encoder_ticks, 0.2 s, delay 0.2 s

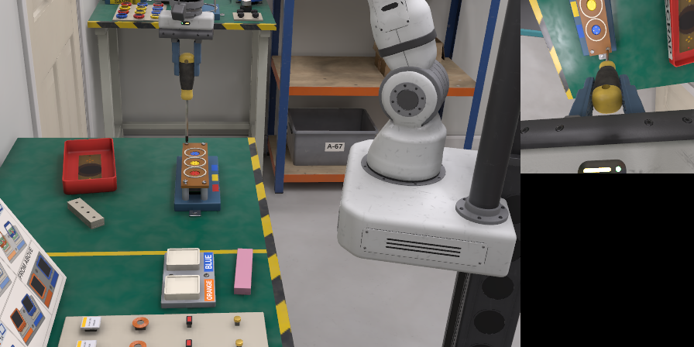R joints 12 18 107 0 54 66, 534 -104 232, 1 0 -100, 98 20 1, 31. Torso joints 500. Base. Camera 135 1241 691, 15 -88 -45, -98 -19 4
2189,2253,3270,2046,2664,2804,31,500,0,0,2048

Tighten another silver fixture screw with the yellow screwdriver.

2188,2258,3262,2052,2669,2189,0,500,0,0,2048
